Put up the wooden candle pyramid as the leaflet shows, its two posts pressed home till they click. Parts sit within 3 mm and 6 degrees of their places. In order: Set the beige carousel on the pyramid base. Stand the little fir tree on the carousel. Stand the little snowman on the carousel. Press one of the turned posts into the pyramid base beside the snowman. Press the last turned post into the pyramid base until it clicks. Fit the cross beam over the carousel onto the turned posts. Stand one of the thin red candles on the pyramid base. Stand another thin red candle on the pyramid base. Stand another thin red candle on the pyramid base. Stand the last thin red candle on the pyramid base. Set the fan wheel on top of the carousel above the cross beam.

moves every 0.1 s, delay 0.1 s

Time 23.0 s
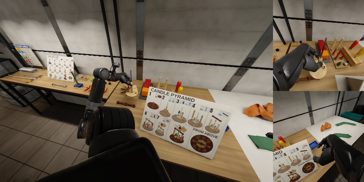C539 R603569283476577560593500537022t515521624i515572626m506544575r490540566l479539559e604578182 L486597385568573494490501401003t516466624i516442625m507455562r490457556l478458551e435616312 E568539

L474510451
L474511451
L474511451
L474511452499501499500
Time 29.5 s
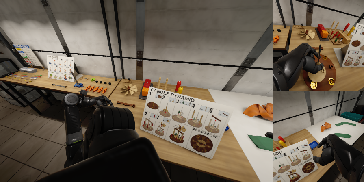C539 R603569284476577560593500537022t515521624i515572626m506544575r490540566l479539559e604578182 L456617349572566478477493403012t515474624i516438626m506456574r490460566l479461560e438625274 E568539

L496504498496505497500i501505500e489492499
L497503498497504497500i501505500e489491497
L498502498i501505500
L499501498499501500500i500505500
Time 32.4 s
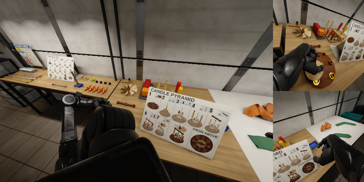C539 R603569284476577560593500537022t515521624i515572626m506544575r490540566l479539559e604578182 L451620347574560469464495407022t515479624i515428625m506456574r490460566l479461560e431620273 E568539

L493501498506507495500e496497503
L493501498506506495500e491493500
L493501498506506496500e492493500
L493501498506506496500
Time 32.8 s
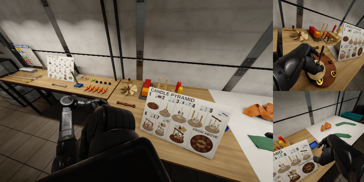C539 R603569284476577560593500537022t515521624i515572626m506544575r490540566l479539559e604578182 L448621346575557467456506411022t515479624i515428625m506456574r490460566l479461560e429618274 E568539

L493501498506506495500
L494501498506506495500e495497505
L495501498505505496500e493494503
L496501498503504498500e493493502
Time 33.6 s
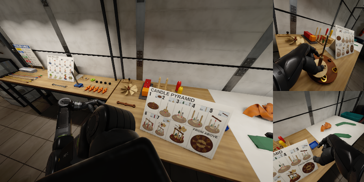C539 R603569284476577560593500537022t515521624i515572626m506544575r490540566l479539559e605578182 L443623346576554464446521419022t515479624i515428625m506456574r490460566l479461560e425615276 E568539

L502498499
L503498499
L504498499
L504498500
hold
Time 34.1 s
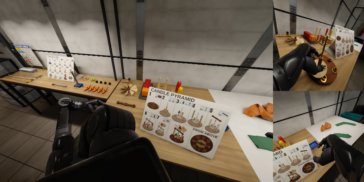C539 R603569284476577560593500537022t515521624i515572626m506544575r490540566l479539559e605578182 L444622345576555464446521419022t515479624i515428625m506456574r490460566l479461560e425615276 E568539

hold
L502499499t500497500i500502500
Lt500495500i500505500
hold
Lt500496500i500505500
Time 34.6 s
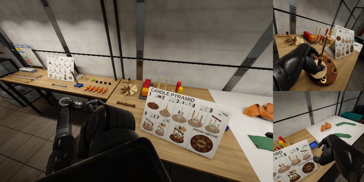C539 R603569284476577560593500537022t515521624i515572626m506544575r490540566l479539559e605578182 L444622345576555464446521419018t515477624i515430625m506456574r490460566l479461560e425615276 E568539

Lt500497500i500505500
Lt500497500i500505500
Lt500497500i500505500
Lt500496500i500505500
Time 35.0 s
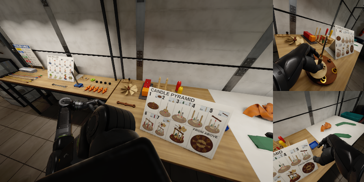C539 R603569284476577560593500537022t515521624i515572626m506544575r490540566l479539559e605578182 L444622345576555464446521419011t515472624i515436625m506457574r490460566l479461560e425615276 E568539

Lt500496500i500505500
Lt500496500i501505500
Lt500496500i500501500
Lt500497499i501505498
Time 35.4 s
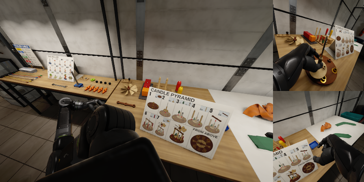C539 R603569284476577560593500537022t515521624i515572626m506544575r490540566l479539559e605578182 L444622345576555464446521419005t515469624i516440626m506457574r490460566l479461560e425615276 E568539

Lt501491497i502512496m500500497r500500497l500500498
Lt501485495i503518493l501500497
Lt502484495m500500497r500500497
Lt502483495m500500497r500500497l501499497
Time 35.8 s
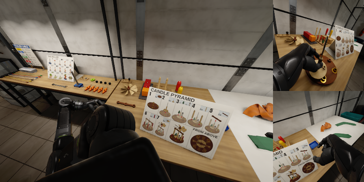C539 R603569284476577560593500537022t515521624i515572626m506544575r490540566l479539559e605578182 L444622345576555464446521419003t515468624i516443625m506456572r490460564l479461557e425615276 E568539

Lm500500497r500500497
Lm500500497r500500497l500500498
Li503516494m500500497r500500497l500500498
hold
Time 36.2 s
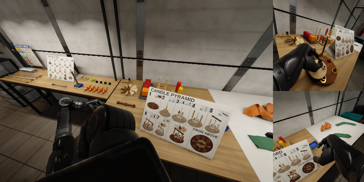C539 R603569284476577560593500537022t515521624i515572626m506544575r490540566l479539559e605578182 L444622345576555464446521419003t515468624i516443625m506456568r490460560l479460555e425615276 E568539

Lm500500497r500499497l500499498
hold
Lm500500497l500499498
Lr499499499
hold
Lm500499499r499499499l500499499
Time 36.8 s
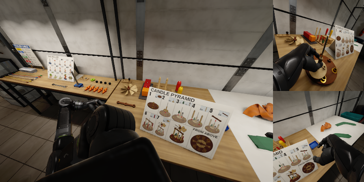C539 R603569284476577560593500537022t515521624i515572626m506544575r490540566l479539559e605578182 L444622345576555464446521419003t516467624i517442625m507456564r490459557l478459551e425615276 E568539

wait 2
L501493500r500498500
L502487500
L504484499500499500500
L507485499500497501500
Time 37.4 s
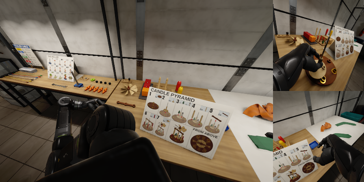C539 R603569284476577560593500537022t515521624i515572626m506544575r490540566l479539559e605578182 L444620346576555464446521419004t515467624i517442625m507455563r490457556l478458551e425614276 E568539

L510487499499493503500
L513489499498490505500
L515491498497488506500
L517492498497488507500
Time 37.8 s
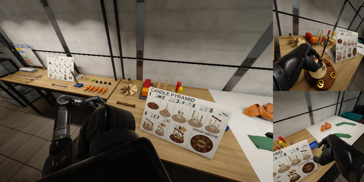C539 R603569284476577560593500537022t515521624i515572626m506544575r490540566l479539559e605578182 L448615346576557470452518414004t515467624i517442625m507455563r490456556l478458551e425614272 E568539

L518493499498487507500
L519494499498487506500
L519496499498487506500e514508486
L519499499497488506500e519514492
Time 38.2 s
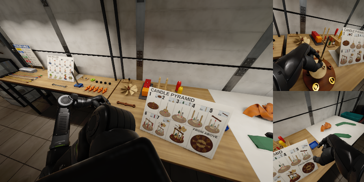C539 R603569284476577560593500537022t515521624i515572626m506544575r490540566l479539559e604578182 L455613346575564481467510406004t515467624i517442625m507455563r490456556l478458551e428615264 E568539

L519501499497488506500e522517495
L518501499498489506500e522517497
L515501499499491505500e520514499
L511501499499493504500e514510500
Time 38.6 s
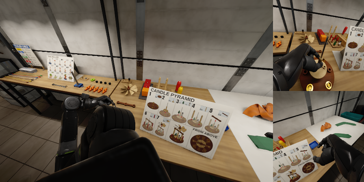C539 R603569284476577560593500537022t515521624i515572626m506544575r490540566l479539559e604578182 L462613346571570491484505401004t515467624i517442625m507455563r490456556l478458551e436621261 E568539

Le507505501
L502499500t503483494
hold
hold
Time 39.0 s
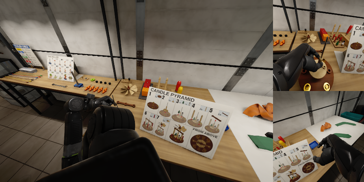C539 R603569284476577560593500537022t515521624i515572626m506544575r490540566l479539559e604578182 L464614346569572495490503401004t516467624i517442625m507455563r490456556l478458551e440624261 E568539

hold
hold
L501501499e504502501
L500503498e508505503
L500504499499500500500e510507504
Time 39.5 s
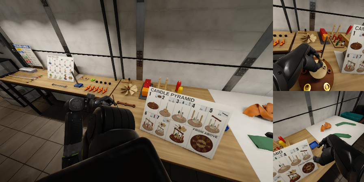C539 R603569284476577560593500537022t515521624i515572626m506544575r490540566l479539559e604578182 L464614346569572495489503401003t516467624i517442626m507455563r490456556l478458551e440624261 E568539

L501504499e510507505
L501504500e510507505
L501505500e511508504
L501505500e510507505
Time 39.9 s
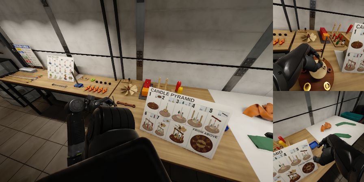C539 R603569284476577560593500537022t515521624i515572626m506544575r490540566l479539559e604578182 L464617346570572494489502401003t516467624i517442626m507455563r490456556l478458551e445627263 E568539

L501504500e510507505
L501503500e510506505
L501504499e510506505
L501504499e510506504
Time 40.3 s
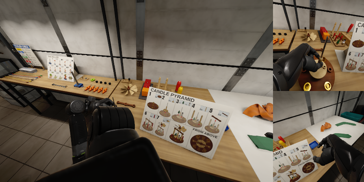C539 R603569284476577560593500537022t515521624i515572626m506544575r490540566l479539559e604578182 L464619346570572494489503401003t516467624i517442626m507455563r490456556l478458551e449630265 E568539

L502504499e510506505
L502504500e510505505
L501504500e509505505
Le506503503
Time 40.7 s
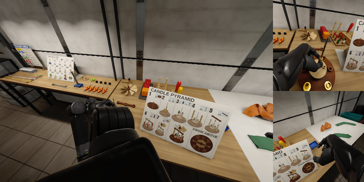C539 R603569284476577560593500537022t515521624i515572626m506544575r490540566l479539559e604578182 L464621346570572494489503401003t516467624i517442626m507455563r490456556l478458551e453632267 E568539

hold
hold
hold
Lt501492497i501508497e503502503
L501498500t499500500i500501500e505504506
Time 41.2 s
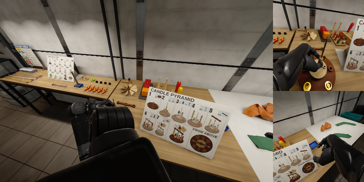C539 R603569284476577560593500537022t515521624i515572626m506544575r490540566l479539559e604578182 L464621346570572495489503401003t516467624i517442626m507455563r490456556l478458551e455633269 E568539

Lt500501500i500499500e507504508
Lt500501500i500498500e507504508
L501498500t501501500i500498500e507504508
L500497499t501502500i500497500e504503508
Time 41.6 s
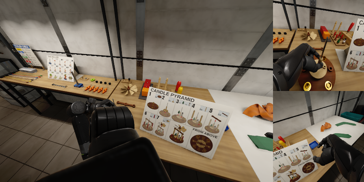C539 R603569284476577560593500537022t515521624i515572626m506544575r490540566l479539559e604578182 L464621346569572495490503401007t516469624i517440626m507455563r490456556l478458551e457634271 E568539

L496493500t500508500i499491500m500502503r500502503l500501503e495499504
L492490500t499506500m500502505r500501503e485495500
L488486501m500501509r500502506l501502506e475490496
L486483501i499498500m500500506r500500504l500501504e471487495
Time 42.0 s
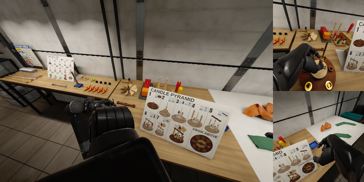C539 R603569284476577560593500537022t515521624i515572626m506544575r490540566l479539559e604578182 L462619346569572494489502401015t516475624i516432626m507457566r490458558l478459553e455634273 E568539

L488485501m500499505r500500504l500500503e476489498
L492489500m500500502r500500502l500500502
L497494500m500500502r500500502
L500497500
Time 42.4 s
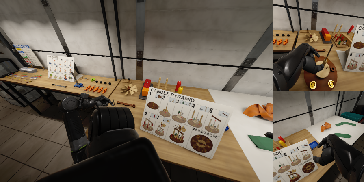C539 R603569284476577560593500537022t515521624i515572626m506544575r490540566l479539559e605578182 L457613346569572494489502401017t516476624i515430626m507457573r490458563l478460557e446630273 E568539

Lr500501501l501500501
Lr500501501
hold
Lr500501501l500501501
hold
B498501499
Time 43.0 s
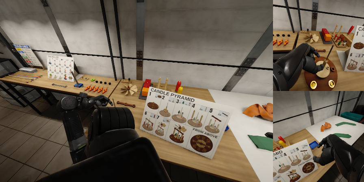C539 R603569284476577560593500537022t515521624i515572626m506544575r490540566l479539559e604578182 L456613346569572494489502401017t516476624i515430626m507457574r490460566l479461559e445630273 E568539

B491506498
B482512496
B473518493
B464523491
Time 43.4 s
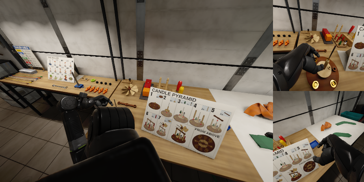C539 R602569284476577560593500537022t515521624i515572626m506544575r490540566l479539559e604578183 L455612346569572494489502401017t516476624i515430626m507457574r490460566l478461560e445630273 E568539

B457528489
B452532487
B448535486
B446536486
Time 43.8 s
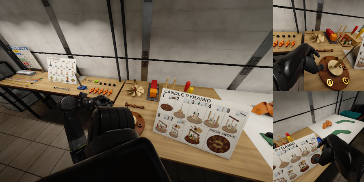C539 R603569284476577560593500537022t515521624i515572626m506544575r490540566l479539559e608578183 L456613346569572494489502401017t516476624i515430626m507457574r490460566l478461560e448630272 E568539

B445537486
B447535487
B449533487
B454530488
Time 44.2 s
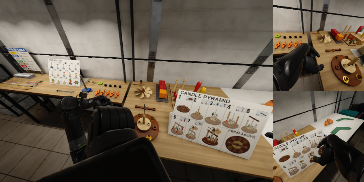C539 R603569284476577560593500537022t515521624i515572626m506544575r490540566l479539559e608578182 L456613346570572494489502401017t516476624i515430626m507457574r490460566l478461560e449630272 E568539

B460526490
B468522492
B477516494
B485509496
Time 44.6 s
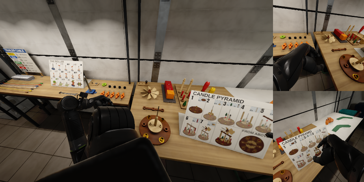C539 R604568284477577560593500537022t515521624i515572626m506544575r490540566l479539559e608578182 L457613346570572494489502401017t516476624i515430626m507457574r490460566l478461560e449630272 E568539

hold
hold
hold
hold
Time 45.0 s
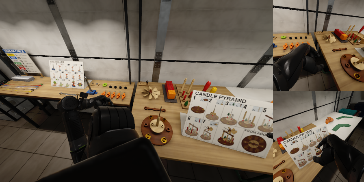C539 R604569284476577560593500537022t515521624i515572626m506544575r490540566l479539559e604578182 L457613346569572494489502401017t516476624i515430626m507457574r490460566l478461560e446630273 E568539

hold
hold
hold
hold
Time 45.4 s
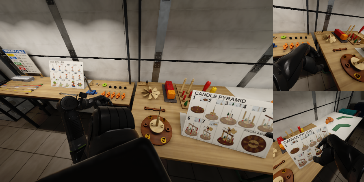C539 R603569284476577560593500537022t515521624i515572626m506544575r490540566l479539559e605578182 L456613346569572494489502401017t516476624i515430626m507457574r490460566l478461560e446630273 E568539

hold
hold
hold
E489500
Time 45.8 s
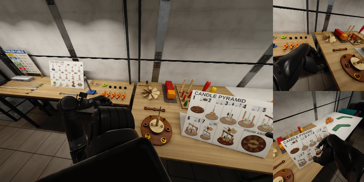C539 R603569284476577560593500537022t515521624i515572626m506544575r490540566l479539559e604578182 L456613346569572494489502401017t516476624i515430626m507457574r490460566l478461560e445630273 E568539

E465500
E436500
E416500
E418500
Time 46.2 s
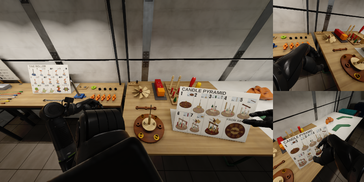C539 R592569300467577555585500552022t515521624i515572626m506544575r490540566l479539559e611578200 L437613338569572506506502400017t516476624i515430626m507457574r490460566l478461560e439629263 E559539

E442500
hold
hold
hold
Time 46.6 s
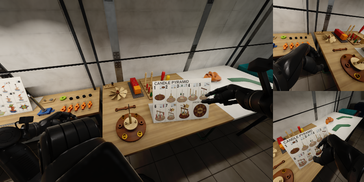C539 R572569321454577545570500571022t515521624i515572626m506544575r490540566l479539559e614578228 L413613319566572523530502405017t516476624i515430626m507457574r490460566l478461560e433629247 E544539

hold
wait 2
L503493506t500501500i500499500
L506487512t500506500i500494500
L509478521500501500500
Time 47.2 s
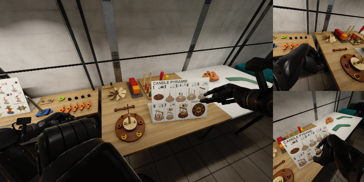C539 R572569321454577545570500572022t515521624i515572626m506544575r490540566l479539559e614578229 L412612319566572523531502405018t516476624i515430626m507457574r490460566l478461560e432629247 E544539

L512471528500502500500
L515466534500502501500
L519464538500502501500e462481523
L523465540500502500500e462479525
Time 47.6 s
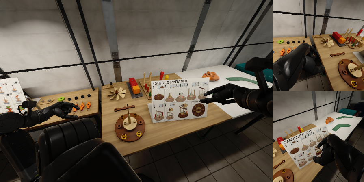C539 R572569321454577545570500572022t515521624i515572626m506544575r490540566l479539559e614578229 L417601330566572522529502404026t515482624i515424626m507457574r490460566l478461560e422626256 E544539

L527469540500502500500e469481533
L530473541500502500500
L533477541
L537483540500501500500
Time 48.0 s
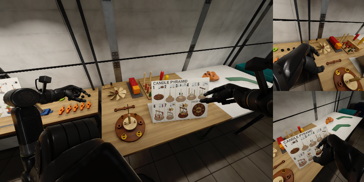C539 R572569321454577545570500572022t515521624i515572626m506544575r490540566l479539559e615578229 L427588347566572519525502403026t515482624i515424626m507457574r490460566l478461560e408618269 E544539

L540487540500502500500
L541491539500502500500
L543495538500502500500
L544498536e504491538
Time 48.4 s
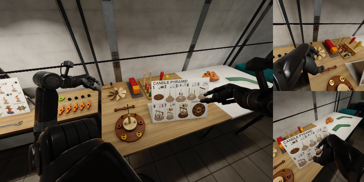C539 R572569321454577545570500572022t515521624i515572626m506544575r490540566l479539559e615578229 L442583363567573516523501403026t515482624i515424626m507457574r490460566l478461560e403611285 E544539

L544499536501501500500
L544499536501501500500
L544499536500502500500
L545502535
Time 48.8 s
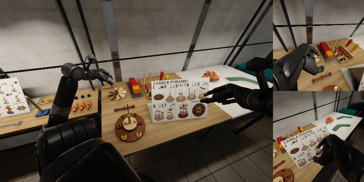C539 R572569321454577545570500572022t515521624i515572626m506544575r490540566l479539559e614578228 L460583378567573514520501402026t515482624i515424626m507457574r490460566l478461560e403605301 E544539

L544507534501501500500
L544513531501502500500
L544519528
L543526524500502500500e506480522
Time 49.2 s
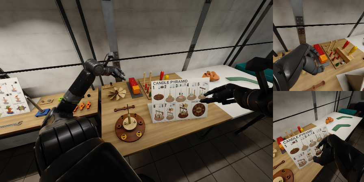C539 R572569321454577545570500572022t515521624i515572626m506544575r490540566l479539559e614578228 L478586392567573512517501401026t515482624i515424626m507457574r490460566l478461560e405596314 E544539

L541532520e507483520
L538537515500502499500
L536541511500502499500
L534544508
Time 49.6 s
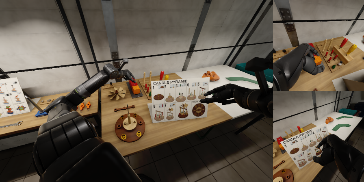C539 R572569321454577545570500572022t515521624i515572626m506544575r490540566l479539559e614578228 L495599401567573509514500401026t515482624i515424626m507457574r490460566l478461560e408588323 E544539

L533546506501502500500
L533547505
L532545504500502500500
L532540503
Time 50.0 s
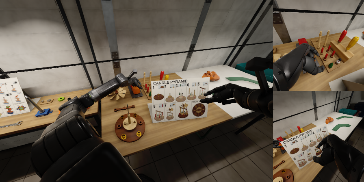C539 R572569321454577545570500572022t515521624i515572626m506544575r490540566l479539559e614578228 L508618405567574508511500401026t515482624i515424626m507457574r490460566l478461560e418597327 E544539

L528533502500502500500
L522523501
L514515500
L507506499
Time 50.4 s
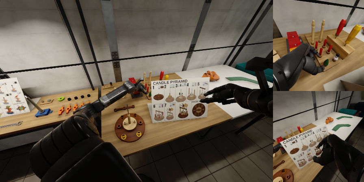C539 R572569321454577545570500572022t515521624i515572626m506544575r490540566l479539559e614578228 L519632406567574506509499400026t515482624i515424626m507457574r490460566l478461560e429606327 E544539

L502501499
hold
hold
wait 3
L499498497
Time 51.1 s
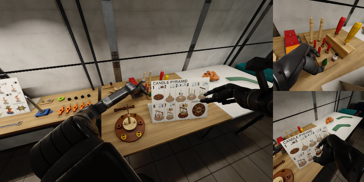C539 R572569321454577545570500572022t515521624i515572626m506544575r490540566l479539559e614578228 L521634406568574506509500400026t515482624i515424626m507457574r490460566l478461560e431608327 E544539

hold
L499498498
hold
hold
L505503499
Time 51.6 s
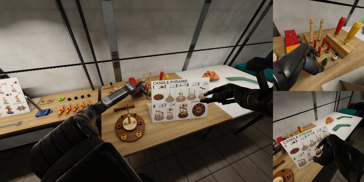C539 R572569321454577545570500572022t515521624i515572626m506544575r490540566l479539559e614578228 L521634406568574506509500400026t515482624i515424626m507457574r490460566l478461560e431608327 E544539

L509508500
L513512500
L513512500t500496500i500504500
L512510499t500494500i500506500
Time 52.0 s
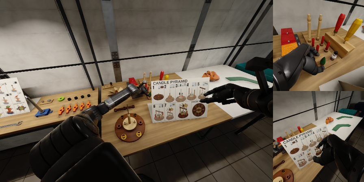C539 R572569321454577545570500572022t515521624i515572626m506544575r490540566l479539559e614578228 L525638406567574506509499400026t515482624i515424626m507457574r490460566l478461560e434610327 E544539

L509509499i500506500
L506504499t500496500i500507499
L502500499t500496500i500507499
Li500506500
